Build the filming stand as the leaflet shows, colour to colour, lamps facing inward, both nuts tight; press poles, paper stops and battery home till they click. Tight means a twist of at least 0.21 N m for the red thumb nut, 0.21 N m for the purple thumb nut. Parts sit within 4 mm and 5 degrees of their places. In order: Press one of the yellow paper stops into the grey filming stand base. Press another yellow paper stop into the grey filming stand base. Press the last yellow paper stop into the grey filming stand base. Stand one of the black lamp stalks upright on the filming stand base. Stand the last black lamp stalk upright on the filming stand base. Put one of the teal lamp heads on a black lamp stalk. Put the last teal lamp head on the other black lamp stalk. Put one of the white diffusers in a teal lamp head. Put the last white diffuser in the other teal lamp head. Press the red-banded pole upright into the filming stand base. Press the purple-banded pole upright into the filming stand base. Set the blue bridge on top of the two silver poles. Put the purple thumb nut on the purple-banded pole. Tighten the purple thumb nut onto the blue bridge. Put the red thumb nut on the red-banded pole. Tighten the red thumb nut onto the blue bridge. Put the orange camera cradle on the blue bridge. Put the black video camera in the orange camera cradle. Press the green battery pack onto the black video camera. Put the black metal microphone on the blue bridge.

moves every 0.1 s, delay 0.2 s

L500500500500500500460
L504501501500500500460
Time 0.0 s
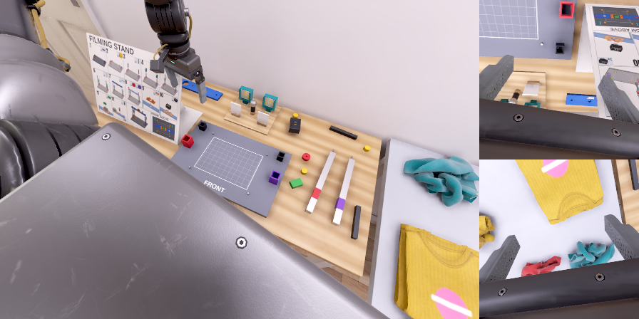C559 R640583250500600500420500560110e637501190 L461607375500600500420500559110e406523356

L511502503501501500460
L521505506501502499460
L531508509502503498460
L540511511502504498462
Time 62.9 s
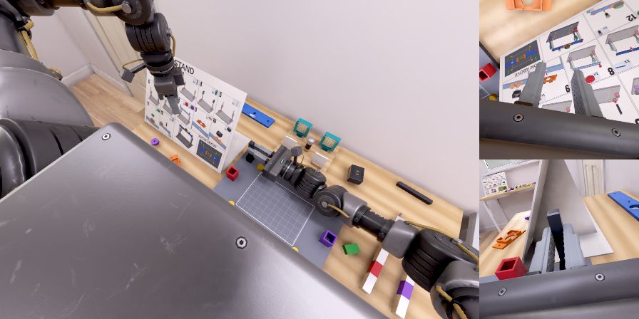C559 R509638346420500560560500580013e599610257 L452612365500600500478500597034e395533352

R513499491
R522497486498501498500
R530496483496501494500
R540494485493502490500
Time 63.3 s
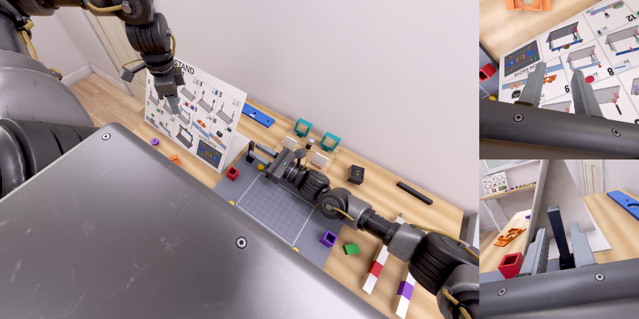C559 R514638343421502561561500579028e604609254 L452612365500600500478500597034e395533351

R549493489491502486500
R554493492490502484500
R556494493489503483500
R557497493489503483500
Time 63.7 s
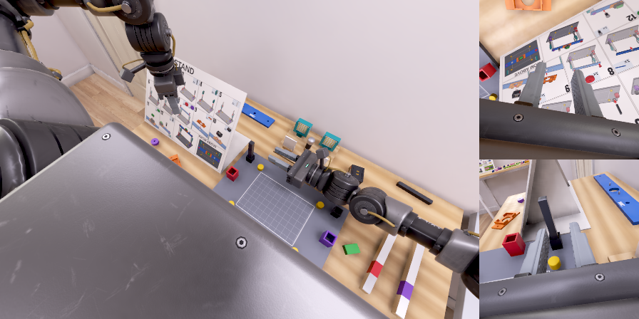C559 R530636338424519562563499578028e617600250 L452612365500600500478500597034e395533352

R558498493489503483500e529449493
R558501492489502483500
R558502492489502484500
R558503490489503484500
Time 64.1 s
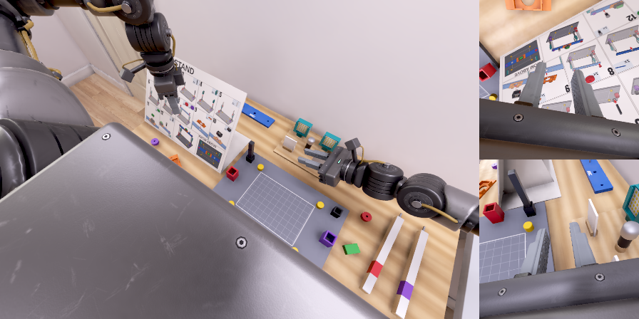C559 R553635335434545560566495575028e631581246 L452612365500600500478500597034e395533352

R560503490489503483500
R560504489489503482500
R560504490489503483500
R559505490489503483500
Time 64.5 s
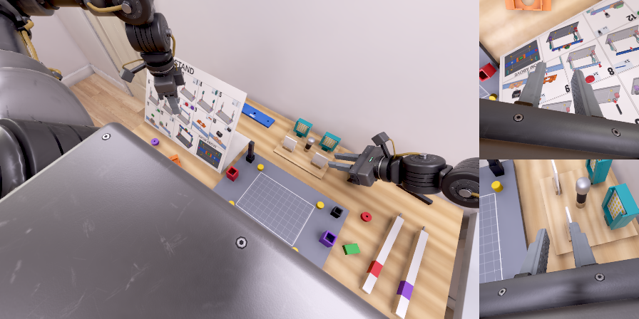C559 R577636331449567554567491574028e638564243 L452612365500600500478500597034e395533352

R559506490488502483500e499471506
R560506489488503483500e498471508
R560507489489503483500
R560507489489503483500
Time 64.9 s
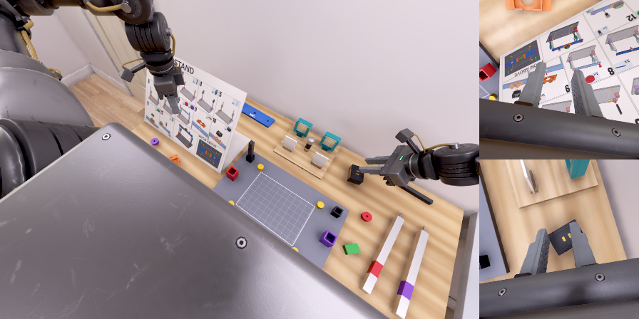C559 R604638326472586542567487573028e639549243 L452612365500600500478500597034e395533351

R560511488489503483500
R558512489489503483500
R555515489489502483500
R546518492490502485500
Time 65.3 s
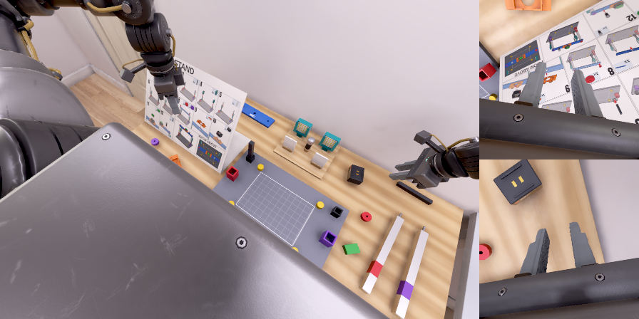C559 R628642321495596529567482572028e637544247 L452612365500600500478500597034e395533352

R534520494492502488500e491515516
R521519495495501491500e494516511
R511514497497501494500e496513508
R505507499
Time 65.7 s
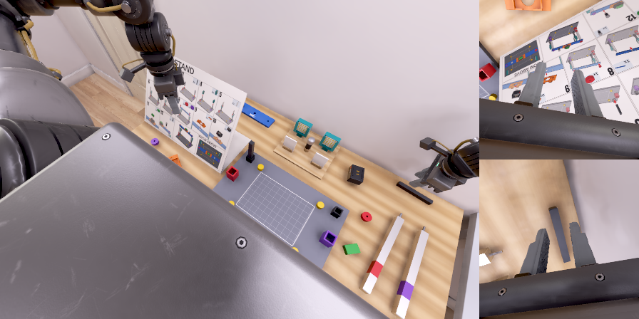C559 R643648318510598518566479573028e634546252 L452612365500600500478500597034e395533351

hold
hold
hold
R500501500
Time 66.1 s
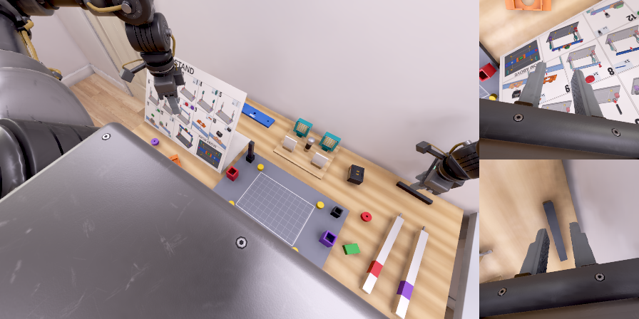C559 R645651318514598517565478573028e633550254 L452612365500600500478500597034e395533352

hold
R500505500
R499509500
R499515499
R500517499
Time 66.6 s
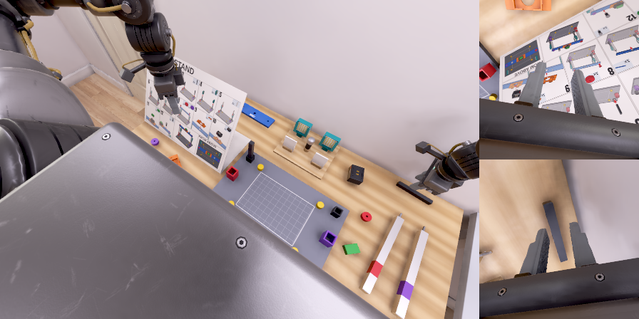C559 R645652318514598517565478573028e632550254 L452612365500600500478500597034e395533352

R501517499
R500515500
R500511500
R500508500499500500472
